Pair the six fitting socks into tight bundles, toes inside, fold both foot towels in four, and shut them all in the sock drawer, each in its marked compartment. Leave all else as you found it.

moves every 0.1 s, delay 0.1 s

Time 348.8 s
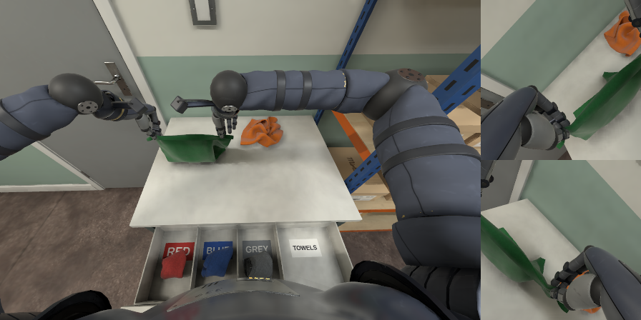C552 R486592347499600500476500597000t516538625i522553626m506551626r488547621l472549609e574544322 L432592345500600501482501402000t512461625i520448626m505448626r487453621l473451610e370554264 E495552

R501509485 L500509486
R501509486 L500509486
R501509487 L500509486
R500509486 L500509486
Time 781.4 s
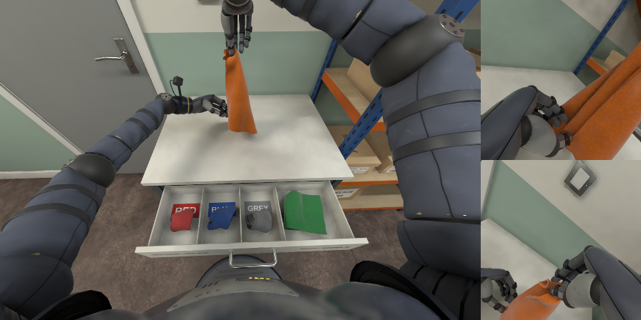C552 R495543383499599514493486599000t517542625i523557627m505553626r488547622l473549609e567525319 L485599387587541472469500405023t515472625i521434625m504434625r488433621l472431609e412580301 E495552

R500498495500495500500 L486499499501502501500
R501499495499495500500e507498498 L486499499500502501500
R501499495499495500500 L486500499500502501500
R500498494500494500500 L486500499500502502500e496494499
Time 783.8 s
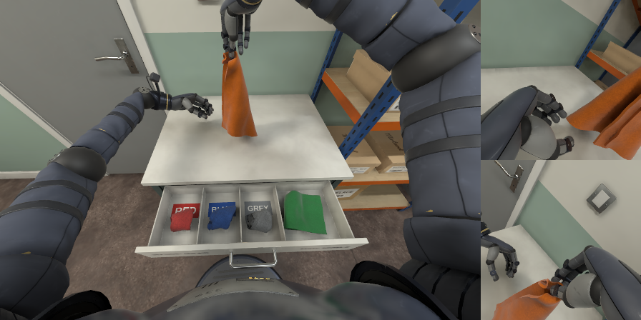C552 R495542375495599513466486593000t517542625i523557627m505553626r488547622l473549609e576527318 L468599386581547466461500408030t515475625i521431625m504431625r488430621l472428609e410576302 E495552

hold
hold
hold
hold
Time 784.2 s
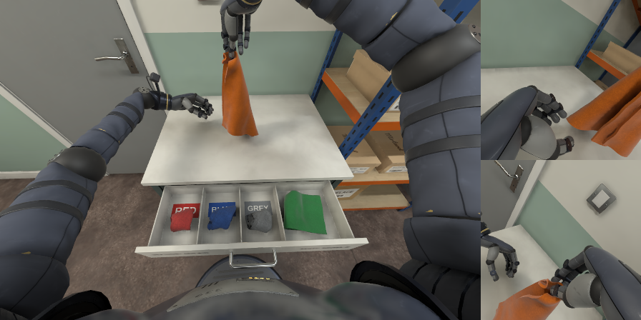C552 R495542375495599513466486593000t517542625i523557627m505553626r488547622l473549609e576527318 L468599386581547466461500408030t515475625i521431625m504431625r488430621l472428609e410576302 E495552

hold
hold
hold
hold
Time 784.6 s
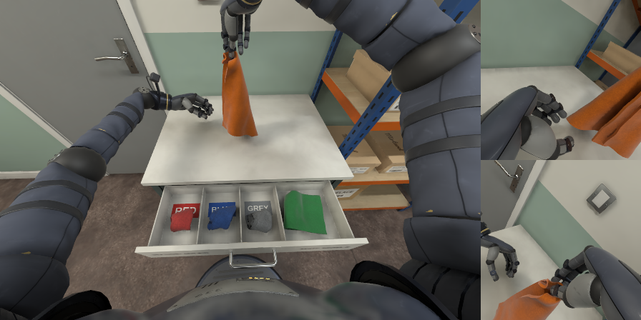C552 R495542375495599513466486593000t517542625i523557627m505553626r488547622l473549609e576527318 L468599386581547466461500408030t515475625i521431625m504431625r488430621l472428609e410576302 E495552

hold
hold
L502500497499500498500t500497500i500504500m500504500r500504500l500504500
L504500494499500497500t501490498i500504499m500502499
L505500493498500496500t500497500i500502500m500503500
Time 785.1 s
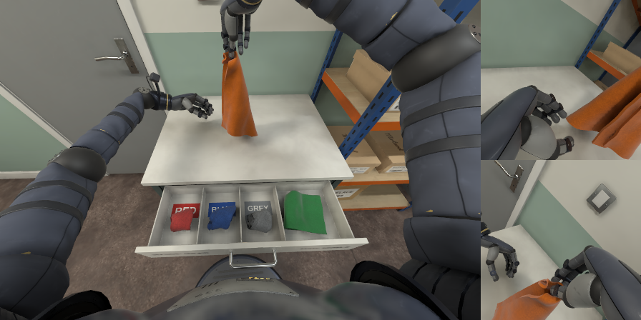C552 R495542375495599513466486593000t517542625i523557627m505553626r488547622l473549609e576527318 L468599385582545465461500408026t515474625i521433625m504433625r488432622l472430609e409577301 E495552

L505500494498500495500t501491497i500504499m500502499
L506501494498500495500t501482494i500509498m500505499
L507500493498499495500t499500500i500499500m499500500
L507500493498499495500t500497500i500501500m500502500
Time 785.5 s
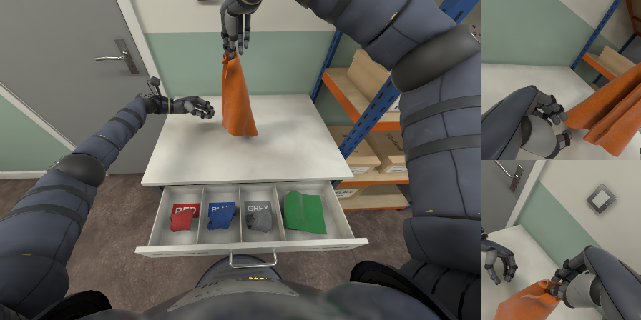C552 R495542375495599513466486593000t517542625i523557627m505553626r488547622l473549609e576527318 L471599382585539464461500408005t516458620i521440624m504436624r488434621l472432609e408580299 E495552

L507501493498500495500t499513504i500496502m500498501
L509500494498500494500i500498501
L510501494497500494500
L509500494
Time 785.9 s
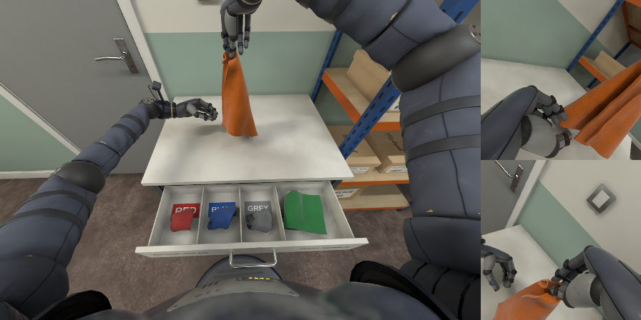C552 R495542375495599513466486593000t517542625i523557627m505553626r488547622l473549609e576527318 L475598379588530464462500408020t515470624i521435625m504435625r488434621l472432609e407584297 E495552

L510500494499500498500
L510500495
L510500496
L509500496
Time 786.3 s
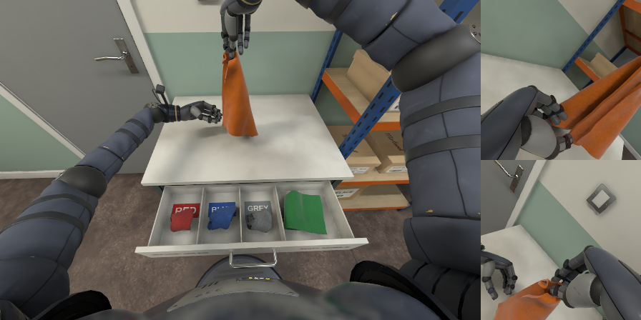C552 R495542375495599513466486593000t517542625i523557627m505553626r488547622l473549609e576527318 L479598377589527463462500408022t515471625i521435625m504435625r488434621l472432609e407586296 E495552

L509501496e498499500
L509500496
L508499497
L507500497
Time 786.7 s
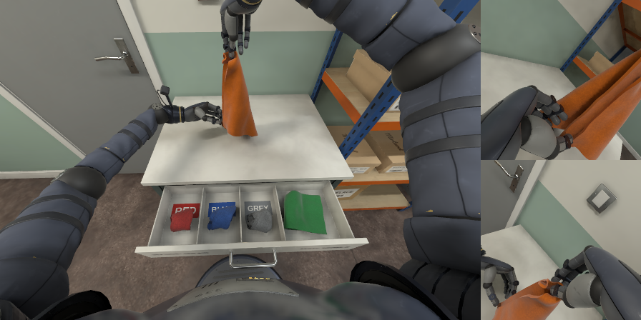C552 R495542375495599513466486593000t517542625i523557627m505553626r488547622l473549609e576527318 L483598376589527463462500408022t515471625i521435625m504435625r488434621l472432609e407586295 E495552

L507500497
L504500498
hold
hold
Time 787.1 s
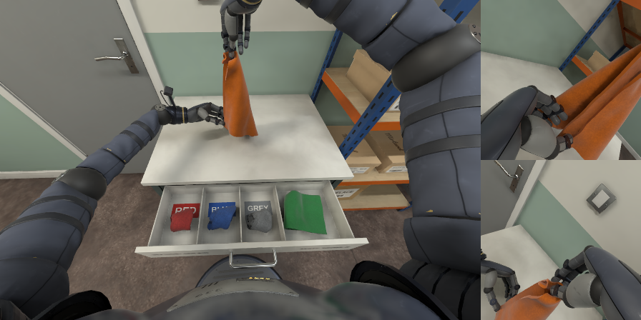C552 R495542375495599513466486593000t517542625i523557627m505553626r488547622l473549609e576527318 L485598375589527463462500408022t515471625i521435625m504435625r488434621l472432609e407587295 E495552

L495499501t500504500i500496500m500496500r500497500l500497500
L490499503t500510500i500490500m500490500r500490500l500490500
L488499504l500491500
R500499500500499500500 L488500504
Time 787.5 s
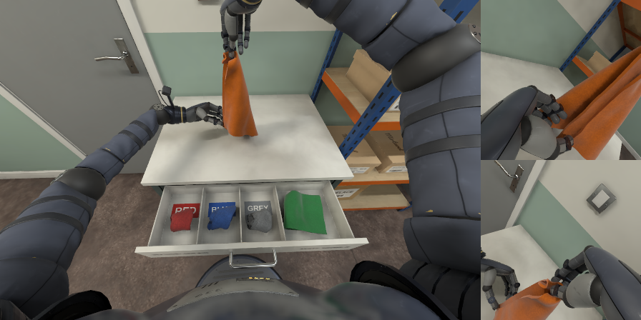C552 R495542375495599513466486593000t517542625i523557627m505553626r488547622l473549609e576527318 L483598376589527463462500408035t515478625i521428625m504428625r488427622l472425609e406586295 E495552

L488499504
R501499499 L488499503501501500500
L488499503
R501499499500499500500 L488499504
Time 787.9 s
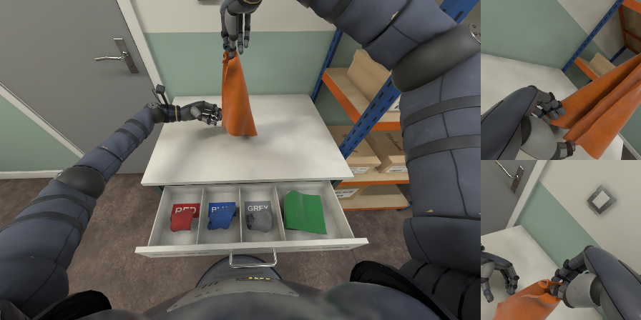C552 R495541375495599513465486593000t517542625i523557627m505553626r488547622l473549609e576527318 L476598377589527463461501408041t515481625i521425625m504425625r488424621l472422609e406585296 E495552

R501499499500498500500 L488499504500500501500
R502500498500497500500 L488499503500501502500
R502500495500496500500 L489499502501501503500
R502499491500494500500 L491499502502502504500
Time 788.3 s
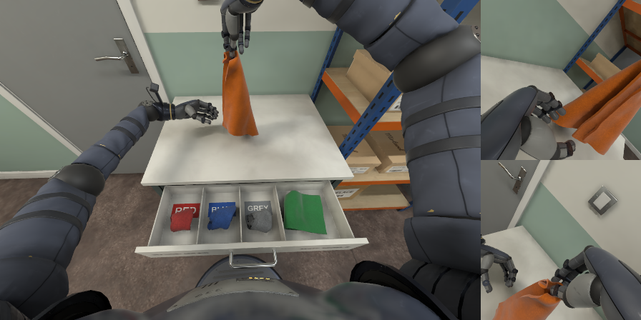C552 R496541374494599513462486591000t517542625i523557627m505553626r488547622l473549609e578528317 L472598379588529462461500408041t515481625i521425625m504425625r488424621l472422609e406583297 E495552

R501499488500494500500 L491500502502502505500
R501499487500494500500 L492499502502502505500
R501500485500494500500 L493499502502502504500
R502500484500494500500 L494499502502501503500
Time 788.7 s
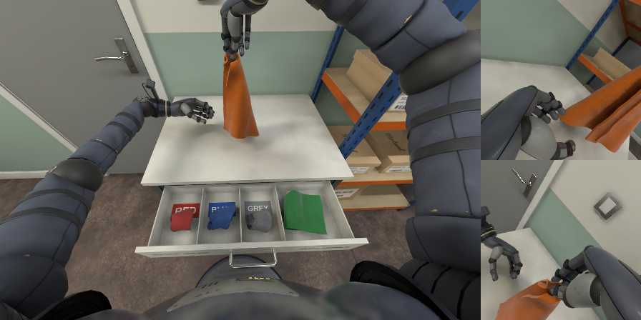C552 R496541369493599512454486587000t518542625i523557627m505553626r488547622l473549609e582529317 L468598380585536461458500409041t515481625i521425625m504425625r488424621l472422609e407580298 E495552

R502499485500495500500 L495499501502501503500
R501499487500496500500 L495500501501501503500
R500500491499497499500
hold
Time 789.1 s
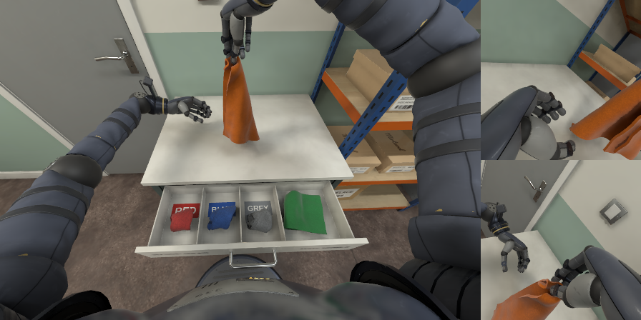C552 R497541363492599512448486584000t518542625i523557627m505552626r488547622l473549609e584530316 L465598380582540460457500410041t515481625i521425625m504425625r488424621l472422609e407579299 E495552

L500499500
hold
hold
hold
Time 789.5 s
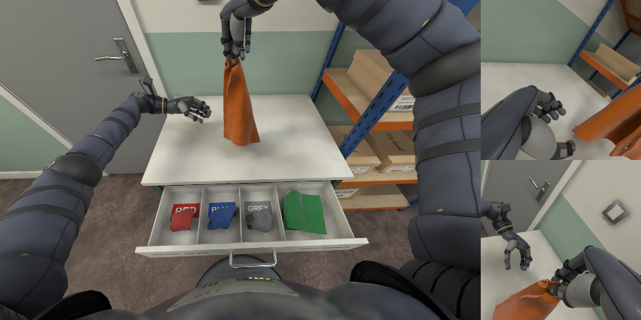C552 R497541363493599511447487584000t518542625i523557627m505552626r488547622l473549609e584530316 L465598380582540460457500410041t515481625i521425625m504425625r488424621l472422609e407578299 E495552

hold
hold
hold
hold
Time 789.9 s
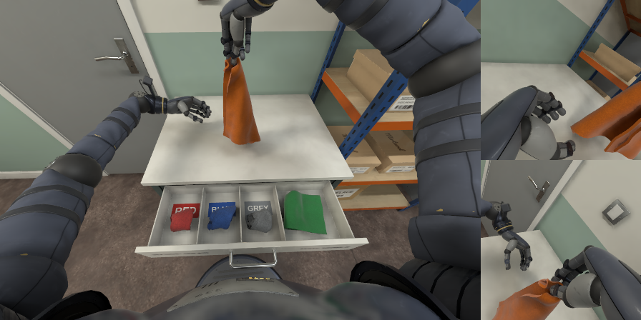C552 R497541363493599511447487584000t518542625i523557627m505552626r488547622l473549609e584530316 L465598380582540460457500410041t515481625i521425625m504425625r488424621l472422609e407578299 E495552

hold
hold
hold
hold
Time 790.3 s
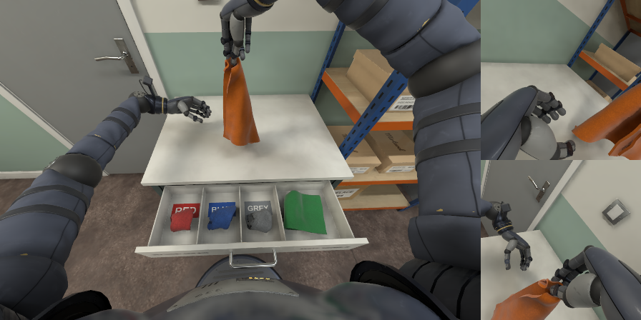C552 R497541363493599511447487584000t518542625i523557627m505552626r488547622l473549609e584530316 L465598380582540460457500410041t515481625i521425625m504425625r488424621l472422609e407578299 E495552

hold
hold
hold
hold
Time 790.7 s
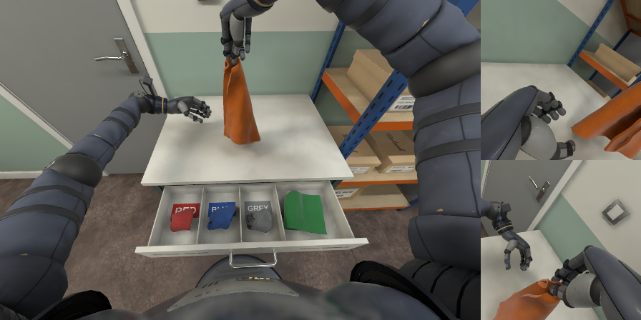C552 R497541363493599511447487584000t518542625i523557627m505552626r488547622l473549609e584530316 L465598380582540460457500410041t515481625i521425625m504425625r488424621l472422609e407578299 E495552

hold
hold
hold
hold
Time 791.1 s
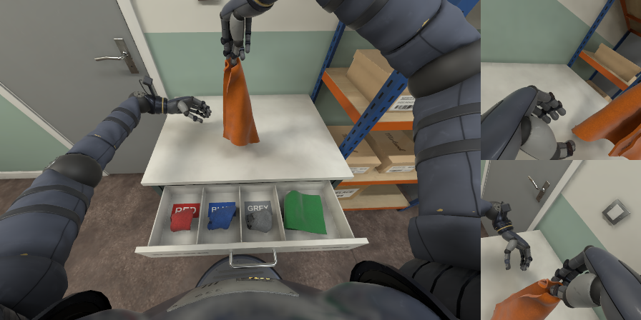C552 R497541363493599511447487584000t518542625i523557627m505552626r488547622l473549609e584530316 L465598380582540460457500410041t515481625i521425625m504425625r488424621l472422609e407578299 E495552

hold
hold
hold
hold
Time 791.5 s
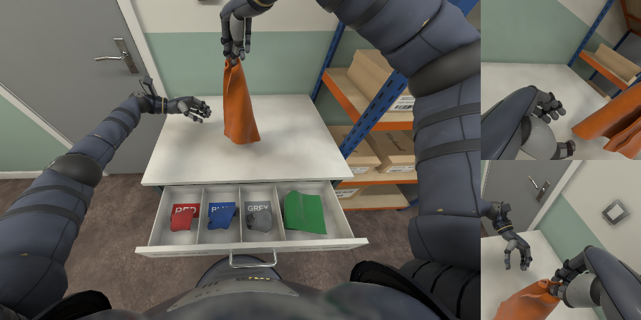C552 R497541363493599511447487584000t518542625i523557627m505552626r488547622l473549609e584530316 L465598380582540460457500410041t515481625i521425625m504425625r488424621l472422609e407578299 E495552

hold
hold
hold
hold
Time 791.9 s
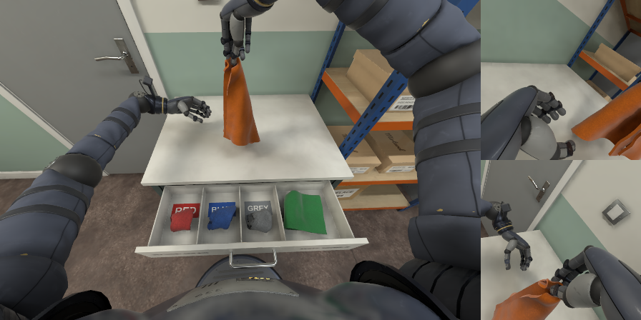C552 R497541363493599511447487584000t518542625i523557627m505552626r488547622l473549609e584530316 L465598380582540460457500410041t515481625i521425625m504425625r488424621l472422609e407578299 E495552

hold
hold
hold
hold
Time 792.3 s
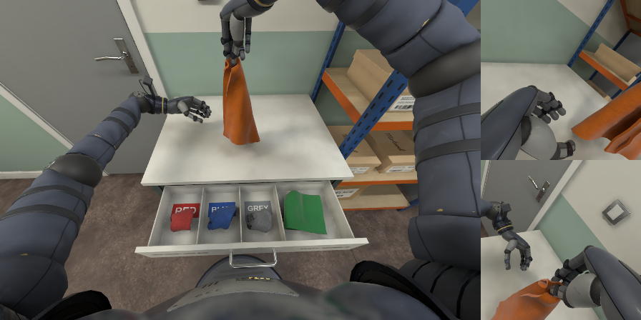C552 R497541363493599511447487584000t518542625i523557627m505552626r488547622l473549609e584530316 L465598380582540460457500410041t515481625i521425625m504425625r488424621l472422609e407578299 E495552

hold
hold
hold
hold
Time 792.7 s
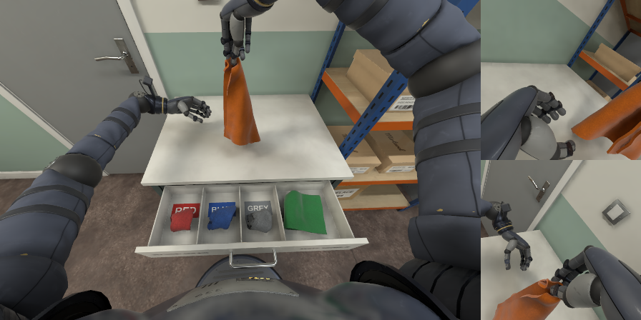C552 R497541363493599511447487584000t518542625i523557627m505552626r488547622l473549609e584530316 L465598380582540460457500410041t515481625i521425625m504425625r488424621l472422609e407578299 E495552

hold
hold
hold
hold
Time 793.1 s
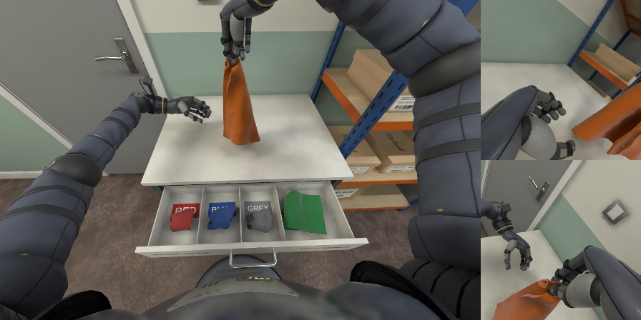C552 R497541363493599511447487584000t518542625i523557627m505552626r488547622l473549609e584530316 L465598380582540460457500410041t515481625i521425625m504425625r488424621l472422609e407578299 E495552

hold
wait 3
L503501499t500504500i500497500m500497500r500497500l500497500
L506501498
L508501497
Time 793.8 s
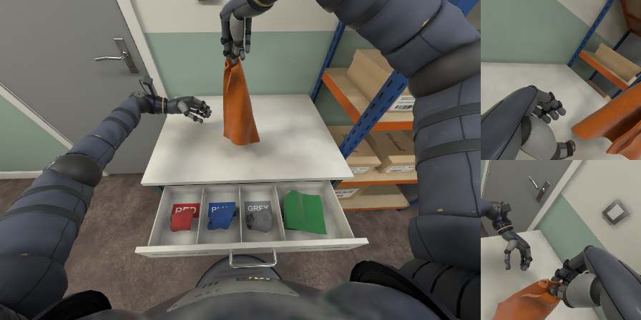C552 R497541363493599511447487584000t518542625i523557627m505552626r488547622l473549609e584530316 L466598380582540460457500410045t515483625i521423625m504423625r488422621l472421609e407579299 E495552

L508501497i500499500
L508502498
L508502497e498499499
L509502497
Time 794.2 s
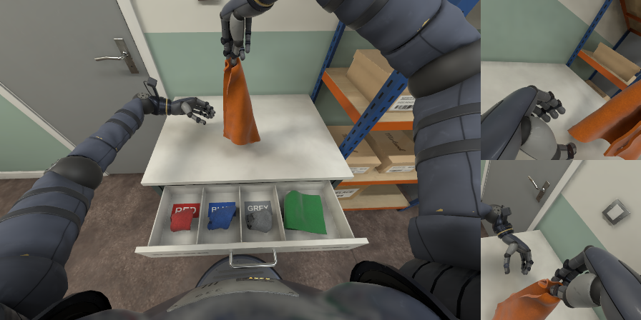C552 R497541363493599511447487584000t518542625i523557627m505552626r488547622l473549609e584529316 L470599379582540460457500410048t515485625i521422625m504422625r488421621l472419609e407580298 E495552

L509501497
L510502496
L510502496
L510501496
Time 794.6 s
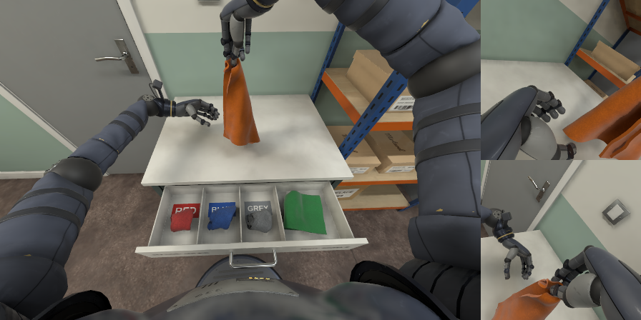C552 R497542363493599511447487584000t518542625i523557627m505552626r488547622l473549609e584530316 L474600377582540460457500410048t515485625i521422625m504422625r488421621l472419609e406581298 E495552

L510501496501500501500
L510501496
L509501496500500500500
L510501496
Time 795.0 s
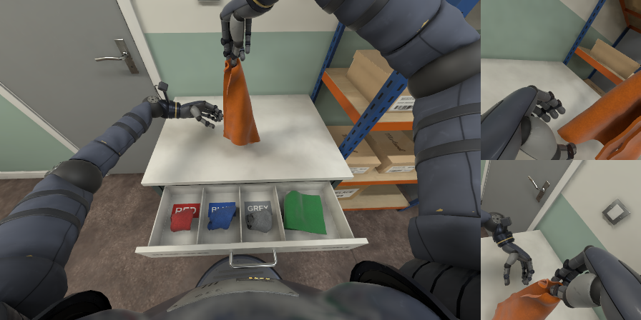C552 R497541363493599511447487584000t518542625i523557627m505552626r488547622l473549609e584530316 L479600376582542461456500410048t515485625i521422625m504422625r488421621l472419609e406582297 E495552

L510501496
L510501495
L509501495
L508501496
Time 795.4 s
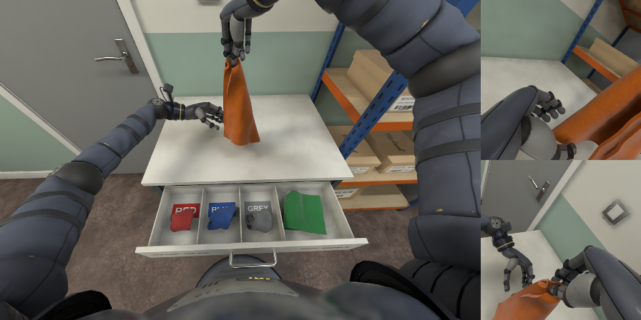C552 R497541363493599511447487584000t518542625i523557627m505552626r488547622l473549609e584530316 L483601374582541460456500410048t515485625i521422625m504422625r488421621l472419609e406583296 E495552

L508500496
L508500495
L507501496
L507501496
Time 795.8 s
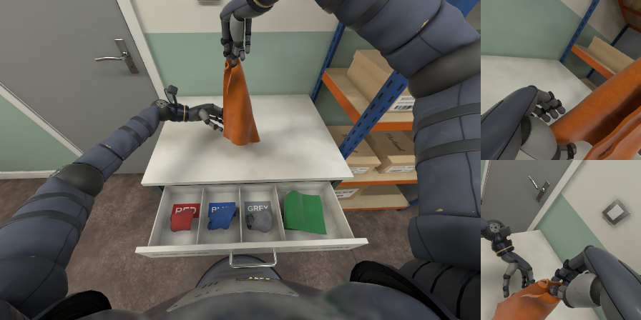C552 R497541363493599511447487584000t518542625i523557627m505552626r488547622l473549609e584530316 L486601372582541460456500410048t515485625i521422625m504422625r488421621l472419609e406584296 E495552

L506500496
L504500498
hold
hold
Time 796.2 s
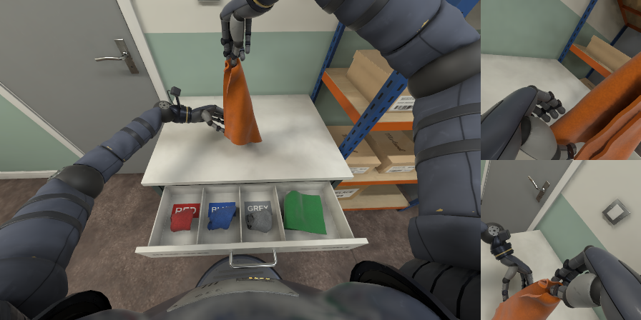C552 R497541363493599511447487584000t518542625i523557627m505552626r488547622l473549609e584530316 L488601371582541460456500410048t515485625i521422625m504422625r488421621l472419609e406585296 E495552

hold
hold
hold
hold
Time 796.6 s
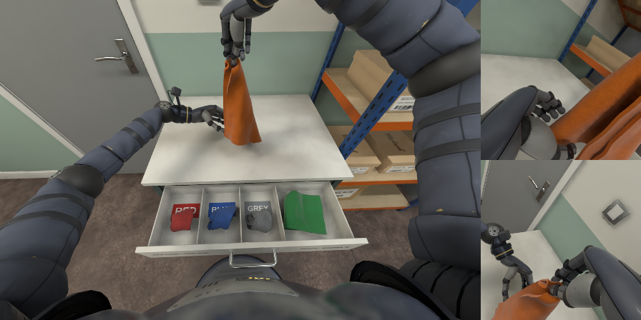C552 R497541363493599511447487584000t518542625i523557627m505552626r488547622l473549609e584530316 L488601371582541460456500410048t515485625i521422625m504422625r488421621l472419609e406585296 E495552

hold
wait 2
Lt500494500i500505500m500505500r500505500l500505500
hold
Li500505500m500505500r500505500l500505500
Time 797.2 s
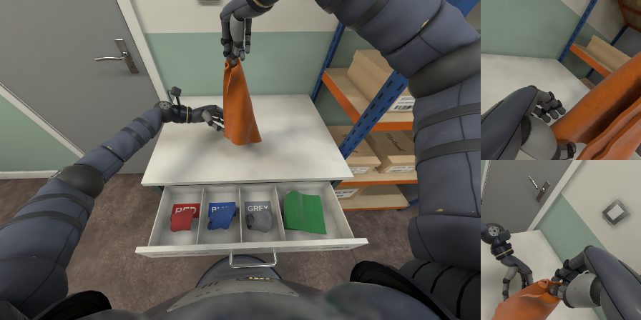C552 R497541363493599511447487584000t518542625i523557627m505552626r488547622l473549609e584530316 L488601371582541460456500410040t515481625i521426625m504426625r488425622l473423609e406585296 E495552

Lt500495500i500505500m500505500r500505500l500505500
Lt500495500i500505500m500505500r500505500l500505500
Lt500495500i500505500m500505500r500505500l500505500
Lt500495500i500505500m500505500r500505500l500505500
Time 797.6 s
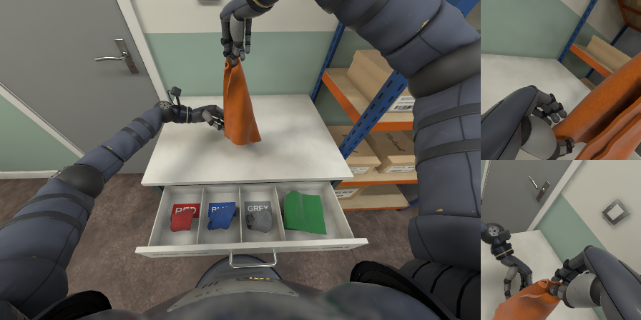C552 R497541363493599511447487584000t518542625i523557627m505552626r488547622l473549609e584530316 L488601371582541460456500410029t515475625i521432625m504432625r488431622l473429609e406585296 E495552

Lt500495500i500505500m500505500r500505500l500505500
Lt500495500i500505500m500505500r500505500l500505500
Lt500495500i500505500m500505500r500505500l500505500
Lt500495500i500505500m500505500r500505500l500505500
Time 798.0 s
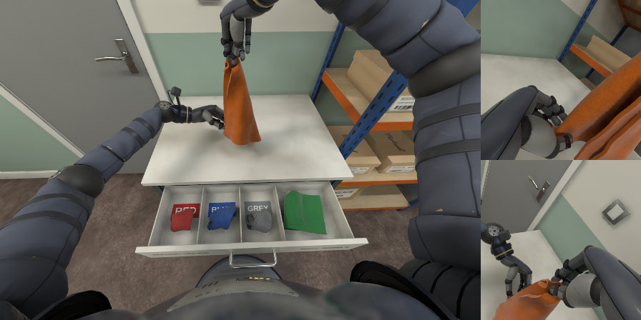C552 R497541363493599511447487584000t518542625i523557627m505552626r488547622l473549609e584530316 L488601371582541460456500410016t515469625i521438625m504438625r488437622l473436609e406585296 E495552

Lt500495500i500505500m500505500r500505500l500505500
Lt500494500i500505500m500505500r500505500l500505500
Lt500494500i500505500m500505500r500505500l500505500
Lt500494500i500506500m500505500r500505500l500505500
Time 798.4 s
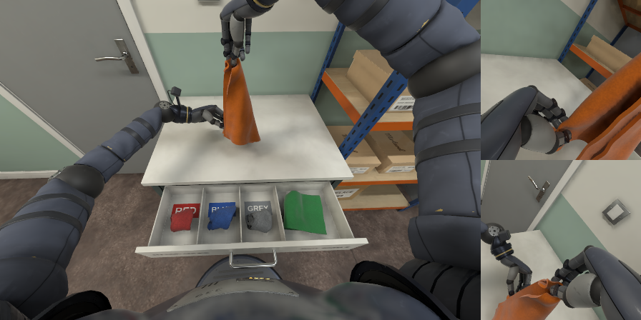C552 R497541363493599511447487584000t518542625i523557627m505552626r488547622l473549609e584530316 L488601371582541460456500410005t515464625i521444626m504444626r488444622l473442609e406585296 E495552

Lt500493499i500507499m500506499r500505500l500505500
Lt500491499i500508498m500506499r500505500l500505500
Lt500495498m500507499r500505500l500505500
Lt501494498i499504499m500505499r500505500l500504500
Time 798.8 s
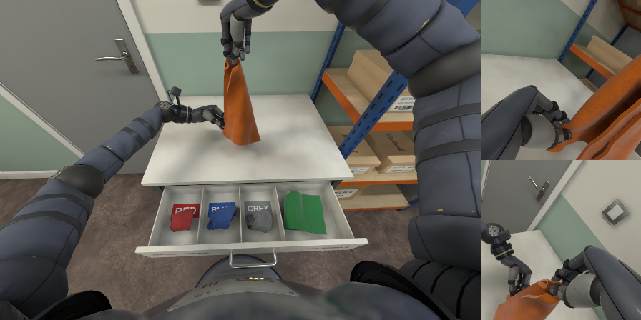C552 R497541363493599511447487584000t518542625i523557627m505552626r488547622l473549609e584530316 L488601371582541460456500410002t514464626i522446626m504447627r487450622l472449609e406585296 E495552

Lt502481494i498510497m500505497
Lt504466486i498516493m501507495
Lt506457478i497522489m501511493
Lt506458478
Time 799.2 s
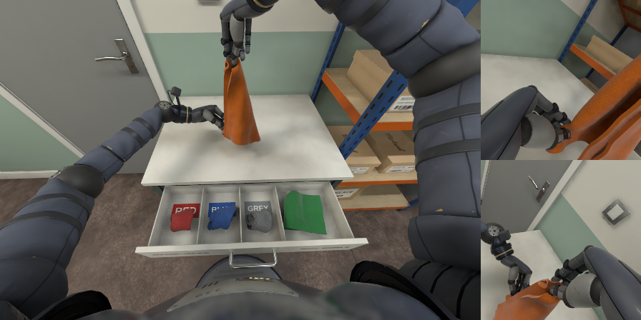C552 R497542363493599511447487584000t518542625i523557627m505552626r488547622l473549609e584530316 L488601371582541460456500410000t514461625i524448626m503447626r487453622l472451609e406585296 E495552

Li495521490
hold
L501500500
hold
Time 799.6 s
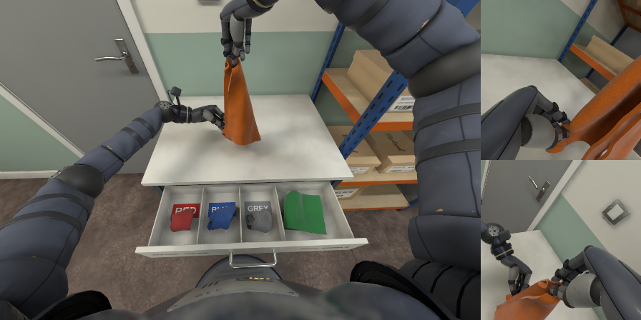C552 R497541363493599511447487584000t518542625i523557627m505552626r488547622l473549609e584530316 L489601371582541460456500410000t513460625i522447626m501448626r487453622l472451609e406585296 E495552

hold
hold
hold
L501500500
hold
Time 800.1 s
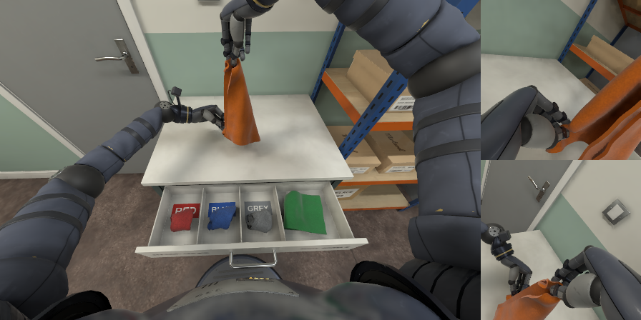C552 R497541363493599511447487584000t518542625i523557627m505552626r488547622l473549609e584530316 L489602371582541460456500410000t513460625i522447626m501448626r487453622l472451609e406585296 E495552

hold
hold
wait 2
L501500500
hold
